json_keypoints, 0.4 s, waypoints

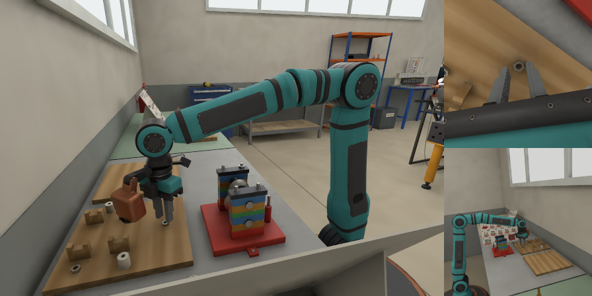R 693 0 898, 0 0 -100, -71 71 0, 27. Base. Camera 667 551 1282, -23 -91 -34, -97 25 -1
{"arm": {"points": [693.2, 0.0, 1017.8, 709.3, -16.5, 897.7, 676.3, 16.6, 897.8]}, "base": [0.0, 0.0, 0.000]}

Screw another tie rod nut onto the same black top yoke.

{"arm": {"points": [692.4, -0.1, 1000.7, 708.5, -16.5, 880.7, 675.5, 16.6, 880.8]}}
